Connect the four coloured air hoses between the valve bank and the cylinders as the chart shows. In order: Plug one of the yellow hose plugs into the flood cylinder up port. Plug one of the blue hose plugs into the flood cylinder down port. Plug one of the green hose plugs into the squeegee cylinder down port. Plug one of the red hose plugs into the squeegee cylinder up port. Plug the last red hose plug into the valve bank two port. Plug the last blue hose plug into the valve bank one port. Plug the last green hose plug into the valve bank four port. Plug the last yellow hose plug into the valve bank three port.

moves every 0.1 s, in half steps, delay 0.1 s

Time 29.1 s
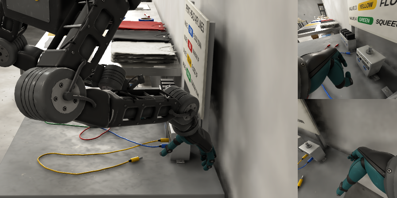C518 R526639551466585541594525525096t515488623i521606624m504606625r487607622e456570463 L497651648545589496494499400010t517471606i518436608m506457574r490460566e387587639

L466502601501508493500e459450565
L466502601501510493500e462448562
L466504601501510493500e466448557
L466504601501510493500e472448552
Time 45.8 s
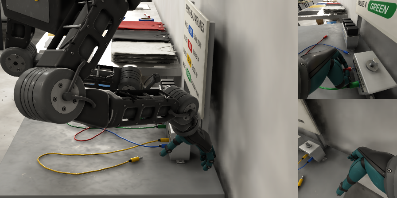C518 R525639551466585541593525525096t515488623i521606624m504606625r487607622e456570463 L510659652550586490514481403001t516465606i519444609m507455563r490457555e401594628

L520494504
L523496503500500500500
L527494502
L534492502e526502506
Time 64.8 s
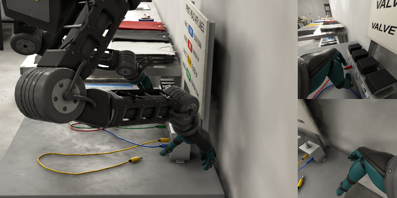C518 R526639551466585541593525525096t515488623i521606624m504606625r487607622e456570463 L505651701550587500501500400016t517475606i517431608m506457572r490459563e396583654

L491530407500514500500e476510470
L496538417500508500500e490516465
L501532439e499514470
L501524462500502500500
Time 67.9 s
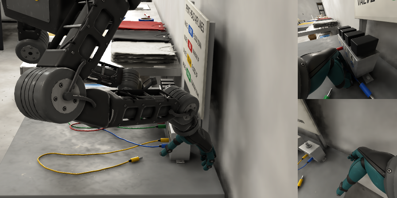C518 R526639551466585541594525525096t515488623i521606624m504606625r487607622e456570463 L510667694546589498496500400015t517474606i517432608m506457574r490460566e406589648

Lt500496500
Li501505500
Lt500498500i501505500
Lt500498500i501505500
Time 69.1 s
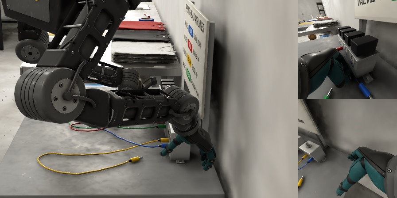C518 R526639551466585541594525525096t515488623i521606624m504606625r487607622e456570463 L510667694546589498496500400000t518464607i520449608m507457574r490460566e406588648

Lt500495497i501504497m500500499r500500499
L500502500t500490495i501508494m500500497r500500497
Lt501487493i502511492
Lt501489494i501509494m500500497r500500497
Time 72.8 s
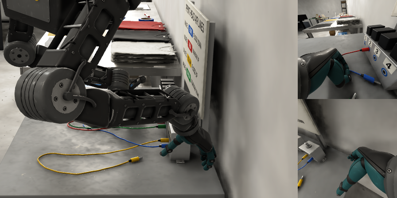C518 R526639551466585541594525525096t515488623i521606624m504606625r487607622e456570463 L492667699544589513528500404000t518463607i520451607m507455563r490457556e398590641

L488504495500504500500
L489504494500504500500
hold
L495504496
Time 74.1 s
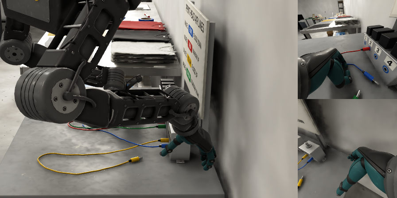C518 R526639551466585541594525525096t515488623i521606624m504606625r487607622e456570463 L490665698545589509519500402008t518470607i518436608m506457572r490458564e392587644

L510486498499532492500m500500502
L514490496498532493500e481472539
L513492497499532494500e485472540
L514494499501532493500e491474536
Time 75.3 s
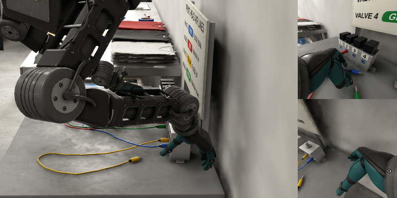C518 R526639551466585541594525525096t515488623i521606624m504606625r487607622e456570463 L499660695552582475457500409010t518471607i518435608m506457574r490460566e390573664

hold
hold
L519508492502510501500
L534514487503518503500
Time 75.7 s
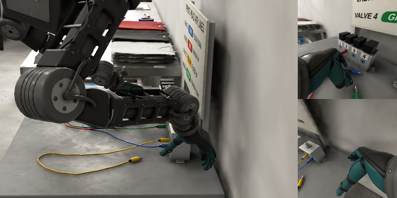C518 R525639551466585541594525525096t515488623i521606624m504606625r487607622e456570463 L499661694551582474455499411010t518471607i518435608m506457574r490460566e391573665

L536520488505518504500
L523524491502512504500
L511524493500506503500
L505516497
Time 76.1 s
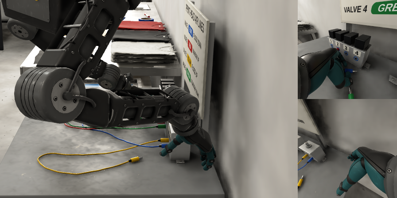C518 R526639551466585541594525525096t515488623i521606624m504606625r487607622e456570463 L505665692546584471447500415010t518471607i518435608m506457574r490460566e398574667

L501510498
hold
hold
hold
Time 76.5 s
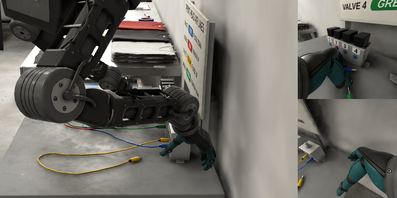C518 R526639551466585541594525525096t515488623i521606624m504606625r487607622e456570463 L505666692546584471447500415010t518471607i518435608m506457574r490460565e399574667

hold
Lt500495499i500505500
hold
Lt500496500i500505500
Li501505500
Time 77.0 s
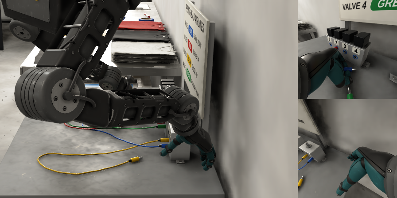C518 R526639551466585541594525525096t515488623i521606624m504606625r487607622e456570463 L505666692546584471447500415004t518467606i518439608m506457574r490460566e399574667

Lt500502499i500502499
Lt501494496i502508496m500500498r500499499
Lt502486493i503514492m500500497r500500497
Lt502483491i503516490m500500497r500500497
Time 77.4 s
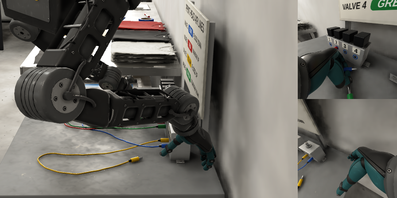C518 R526639551466585541594525525096t515488623i521606624m504606625r487607622e456570463 L505667692546584471447500415001t518466606i519443607m506457572r490460564e399574667

Lt501483491i503515491m500500497r500500497
Lm500500497r500500497
L500500500t501483490i503516491m500500497
Lm500500497r500499497
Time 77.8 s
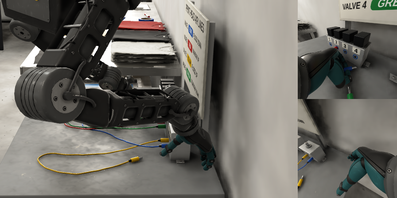C518 R526639551466585541594525525096t515488623i521606624m504606625r487607622e456570463 L505667692546584471447500415000t518465606i519443607m506457568r490460560e399574667

hold
Lm500500497r500499498
hold
L500498500m500499498r500499498
L500494500
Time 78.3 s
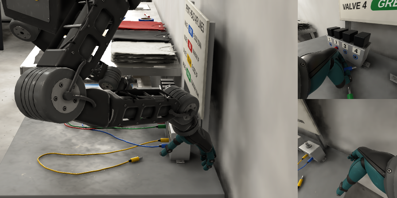C518 R526639551466585541594525525096t515488623i521606624m504606625r487607622e456570463 L505666692546584471447500415000t518465606i519443607m506456564r490458557e399574667

L500488500
L494482501m500499499r500499499
L484474500500498500500
L473464504497494500500
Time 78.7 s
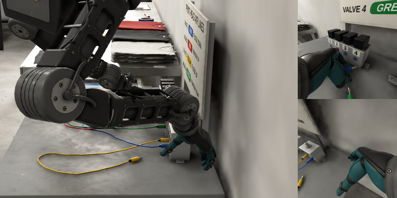C518 R526639551466585541594525525096t515488623i521606624m504606625r487607622e456570463 L504663692546584471447500415001t518465606i519443607m506455563r490457555e396572668

L460454517497492500500
L459452531494486501500
L470468540493476502500
L486484545490470502500e494488508
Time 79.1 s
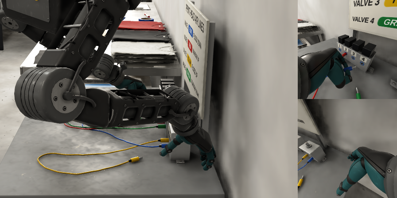C518 R525639551466584541593525525096t515488623i521606624m504606625r487607622e456570463 L496654698549583474457497410001t518465606i519443607m506455563r490457555e388566670

L495494553487466503500
L497496570489466504500
L498500571489466504500
L500502570489466504500
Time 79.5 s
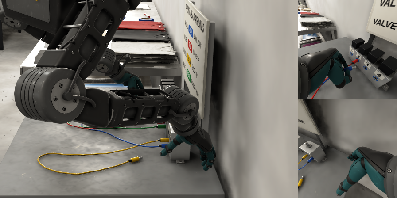C518 R526639551466585541594525525096t515488623i521606624m504606625r487607622e456570463 L496653711553582479481488403001t518465606i519444607m506455563r490457555e391566672

L502502564489466504500
L510506554490470502500
L525518536493480502500
L534526518496488502500
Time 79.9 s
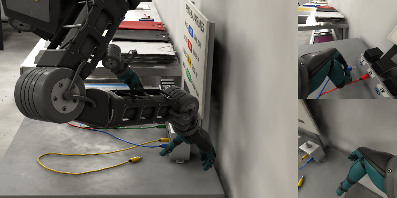C518 R526639551466585541594525525096t515488623i521606624m504606625r487607622e456570463 L498655723555582485501481402001t518465606i519444607m506455563r490457555e399569672

L533522507
L522512502500496500500
L509504502
L504502501
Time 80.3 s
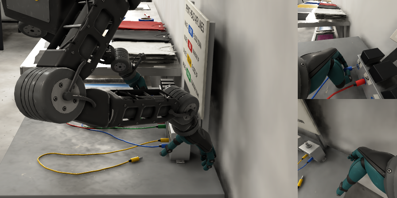C518 R526639551466585541594525525096t515488623i521606624m504606625r487607622e456570463 L503658724556582486505480402001t518465606i519443607m506455563r490457555e405572670

L502502501502500501500
hold
hold
L503498500500496510500
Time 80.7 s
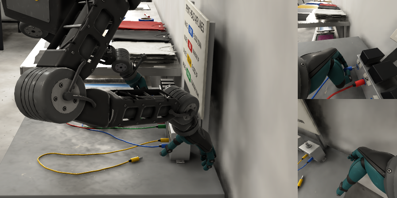C518 R526639551466585541594525525096t515488623i521606624m504606625r487607622e456570463 L503658724555582486505480402001t518465606i519443608m506455563r490457555e405572670

L507498498498494522500
L511498499498494522500
L510498500500496516500
L510500500501498508500
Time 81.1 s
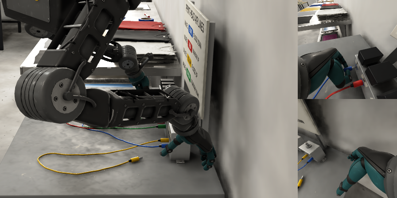C518 R526639551466585541594525525096t515488623i521606624m504606625r487607622e456570463 L504658724545589487511481403001t518465606i519443608m506455563r490457555e410573671

L510500500e515496504
hold
L504498501500500500500
hold
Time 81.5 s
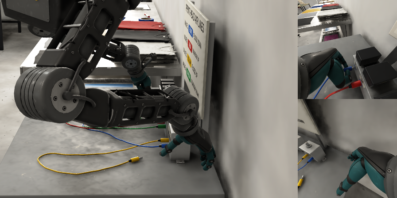C518 R526639551466585541594525525096t515488623i521606624m504606625r487607622e456570463 L505658724543589488512481403001t518465606i519443608m506455563r490457555e412572671

hold
L507498501500500500500t502481488i504518488
L513498500t502480487i504519487
L517496498
L518496500500500500500
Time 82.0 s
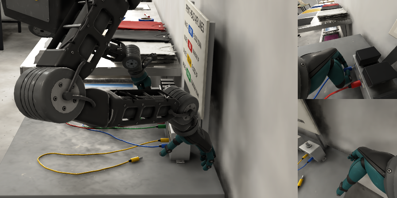C518 R525639551466585541593525525096t515488623i521606624m504606625r487607622e456570463 L505658724542590488512481403001t518465606i519443608m506455563r490457555e413572671

L521494499500498500500
L521496499
L527494499
L534492497
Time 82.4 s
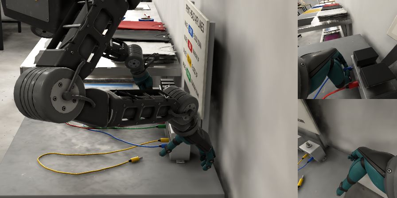C518 R525640551466585541593525525096t515488623i521606624m504606625r487607622e456570463 L507658724542590488514481403001t517465606i519443608m506455563r490457555e415573671

L541490497
L547490497
hold
hold
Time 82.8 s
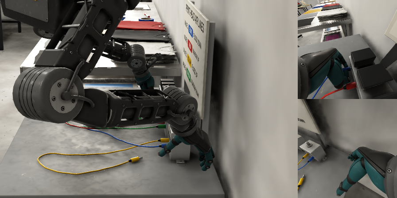C518 R525640551466584541593526525096t515488623i521606624m504606625r487607622e456570463 L509658724541590489514481403000t513464605i519443608m506455563r490457555e418573671

hold
hold
L514494499
L498498499
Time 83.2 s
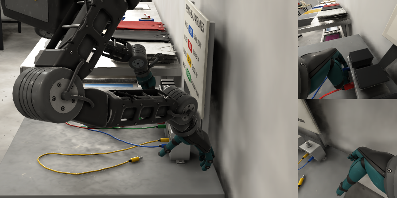C518 R525640551466584541593525525096t515488623i521606624m504606625r487607622e456570463 L509658724541590489514481403000t513464605i519443608m506455563r490457555e418573671

L492500501
L489502501
L489502501
hold
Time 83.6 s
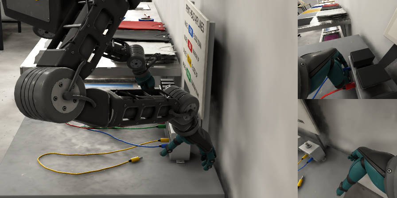C518 R526639551466585541594525525096t515488623i521606624m504606625r487607622e456570463 L509658724543590488513481403000t516464606i519443608m506455563r490457555e415573671

hold
L499500502t503485491i503515490
L503498500t501494497i501506497
Lt500501500i500499500
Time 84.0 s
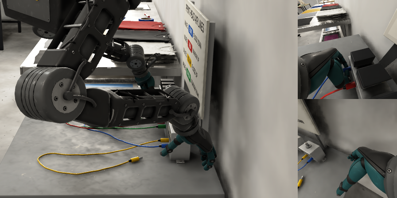C518 R526639551466585541594525525096t515488623i521606624m504606625r487607622e456570463 L509658724542590488513481403000t516465606i519443608m506455563r490457555e416573671

L500492500t500504501i500497500
L493474496500498500500t501505501i500495499
L483458489503494500500t501506500i499493499m500501505r500502504
L477462468506484499500t501502500m500500506r500503506e456494503
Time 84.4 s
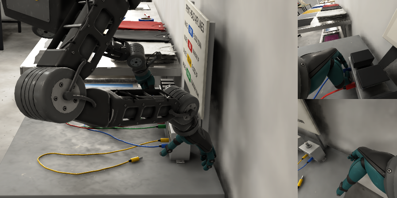C518 R526639551466585541594525525096t515488623i521606624m504606625r487607622e456570463 L508654723542590489514481403007t516469607i519439608m506455563r490457555e412572672

L472478446507476498500i499498500m500500506r500503507e458504491
L469492428509470495500t501499500m500500505r500501506e461516478
L465500417512468495500t501500500m500501505r500500504
L466504412513466497500r500499503
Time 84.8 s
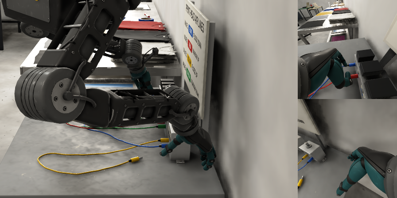C518 R526639551466585541593525525096t515488623i521606624m504606625r487607622e456570463 L502650712545589503531487406010t517470606i518435608m506456571r490460564e403574668

L467504411513466497500
L469506415511466496500r500500501
L469508418511466496500e498532455
L473512423511468496500e506532455
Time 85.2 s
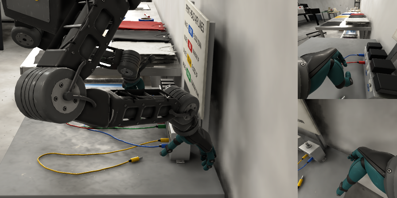C518 R526639551466585541593525525096t515488623i521606624m504606625r487607622e456570463 L495651694545587522553494415010t517471606i518435608m506457574r490460566e401582658

L475518427511472499500e508532452
L471530425508478499500
L471536425507482498500e497534428
L476534441504486498500e494532425
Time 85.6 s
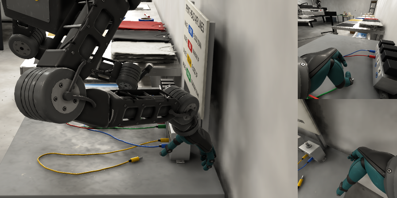C518 R526639551466585541594525525096t515488623i521606624m504606625r487607622e456570463 L489655679541584536567499426010t517471606i518435608m506457574r490460566e401588646

L485526462503490500500e497524438
L494512485e500514466
L498504496
L498502499
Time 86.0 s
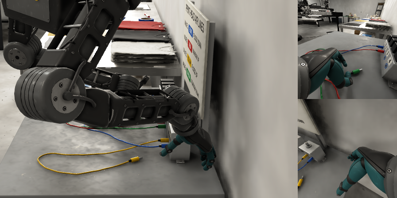C518 R526639551466585541594525525096t515488623i521606624m504606625r487607622e456570463 L486660672539583540572500430010t517471606i518435608m506457574r490460566e401592638

hold
hold
hold
L513508513500496500500
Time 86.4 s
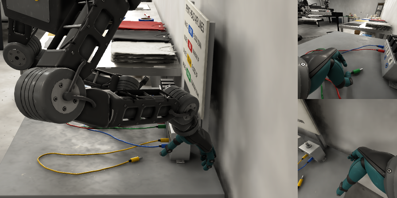C518 R526639551466585541594525525096t515488623i521606624m504606625r487607622e456570463 L486660672539583540572500430010t517471606i518435608m506457574r490460566e401592638

L527516524500492500500
L533522530500492500500
L525524523500494500500
L511522515
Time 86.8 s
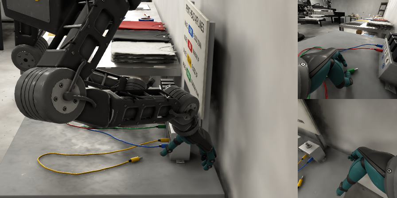C518 R526639551466585541594525525096t515488623i521606624m504606625r487607622e456570463 L491664677537583542575500434010t517471606i518435608m506457574r490460566e409593637

L506516505
L502508501
L500504500
hold
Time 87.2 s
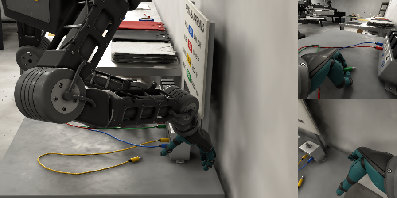C518 R526639551466585541594525525096t515488623i521606624m504606625r487607622e456570463 L492666678537583542575500434010t517471606i518435608m506457574r490460566e410593637

L500500500
Lt500495500i501505500
hold
L500502500i500505500
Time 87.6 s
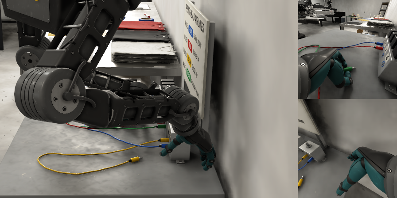C518 R526639551466585541594525525096t515488623i521606624m504606625r487607622e456570463 L492666678537583542575500434005t518467607i518439608m506456574r490460566e410593637

Li500505500
Li500505500
Lt500499498i500504498
Lt501491495i502510494m500500498r500500497
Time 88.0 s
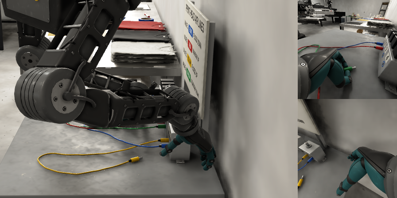C518 R526639551466585541594525525096t515488623i521606624m504606625r487607622e456570463 L492666678537583542575500434002t517467606i518442608m506456574r490460566e410593637

L500500500t502484492i503515491m500500497
L500494500t501488494i502511494m500500497r500500497
L502478501500506500500i502512494m500500497r500500497
L501464506500512500500t501490495i502510494m500500497r500500497
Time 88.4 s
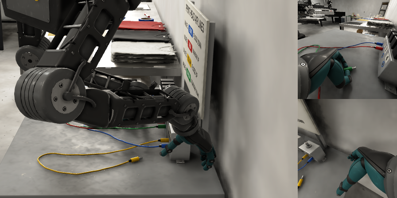C518 R526639551466585541594525525096t515488623i521606624m504606625r487607622e456570463 L492665678538583541574500433001t517465606i519443608m506456570r490460562e409593637

L501464514500520500500t501493497i501508496m500500497r500500497e468484533
L506470521501528498500t501493496m500500497r500499497
L508478522501534498500m500500497r500499497
L508488519500536500500m500500497
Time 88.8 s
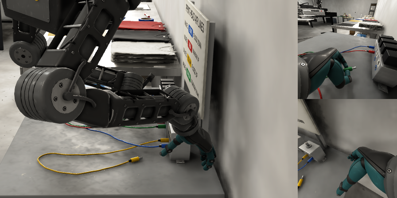C518 R526639551466585541594525525096t515488623i521606624m504606625r487607622e456570463 L493658681545583534560500420001t517466606i519444608m506456566r490459558e402589644

L508496519500536500500m500500497r500499498
L508498522500536500500
L508500525500536500500m500499499r500499499
L510500526500536500500r500499499e480470543
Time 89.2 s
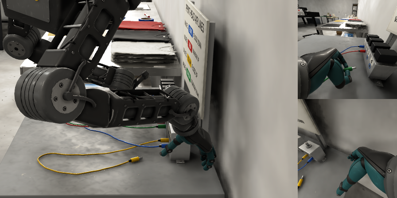C518 R526639551466585541594525525096t515488623i521606624m504606625r487607622e456570463 L495658685552583521538500407001t518466606i519444608m506456563r490458556e396584652

L511498525501536498500e483468543
L514498524501534498500t501490495i502509494
L522502521500530500500t501491496i502508495
L533502517500526500500t501492496
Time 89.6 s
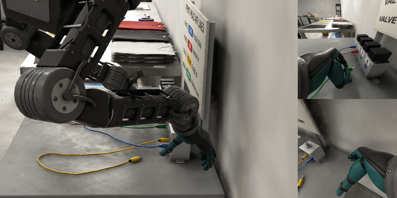C518 R525639551466585541594525525096t515488623i521606624m504606625r487607622e456570463 L498658690555583508514500401001t518466606i520443608m506455563r490457556e394579659

L535500511500518500500
L527500504500510500500
L516500500i500508496
L507502501
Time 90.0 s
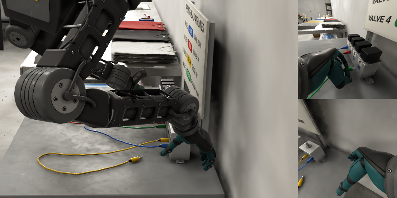C518 R526639551466585541594525525096t515488623i521606624m504606625r487607622e456570463 L504658691556583503505500400001t518466606i520443608m506455563r490457556e397579660

hold
hold
hold
L504498501499492507500
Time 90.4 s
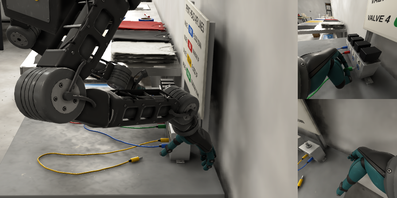C518 R526639551466585541594525525096t515488623i521606624m504606625r487607622e456570463 L505658691556583503505500400001t518466606i519444608m506455563r490457556e398579660

L509500502499486514500
L513500500499486514500i501508495
L510500500500490510500
L507500501501494506500
